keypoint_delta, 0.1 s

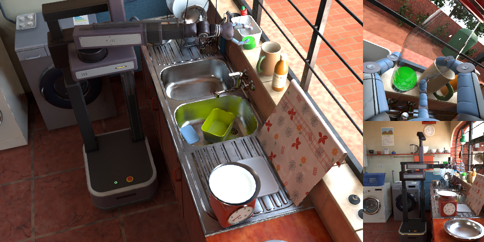R 314 1220 1789, 98 17 13, 14 0 -99, 76, tips 0 -59 146, 32 19 146, -37 20 146. Camera 1612, -2 73 69, 100 3 0

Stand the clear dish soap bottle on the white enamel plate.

R500473499502500486498500515t500520499i498488498m505488498
